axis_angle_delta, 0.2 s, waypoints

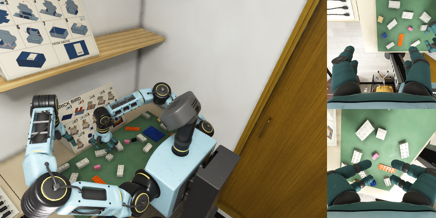R 450 54 153, 0 0 -100, -92 -39 0, 34, tips 19 -25 109, 19 25 109, -19 25 109, -19 -25 109. L 435 291 341, 0 0 -100, 0 -100 0, 112, tips 19 66 131, 19 -66 131, -19 -66 131, -19 66 131. Base. Camera -182 543 1027, 43 -68 -59, -78 -61 14

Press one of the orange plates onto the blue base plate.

right position: -1.2 1.5 -1.9; rotation: 0.04 0.02 1.00 11.0; gripper: 3.4; thumb: 0.0 0.0 0.0; index: 0.0 0.0 0.0; middle: 0.0 0.0 0.0; ring: 0.0 0.0 0.0
left position: 0.0 0.0 0.0
